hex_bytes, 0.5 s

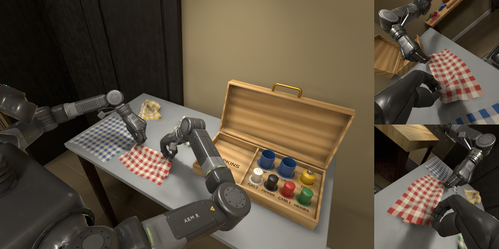R -81 672 638, 0 100 0, -84 0 54, 0, tips 16 41 122, 24 56 125, 6 56 125, -10 43 56, -22 42 51. L -242 673 739, 0 100 0, -84 0 54, 0, tips 16 -54 121, 23 -66 124, 6 -61 123, -10 -43 56, -22 -42 51. Base. Camera 724, -1 62 79, 100 1 0

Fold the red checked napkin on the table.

65D801945800800800FFF80080080080080080080080080080080080080080080065C803946800800800FFF800800800800800800800800800800800800800800800800800800
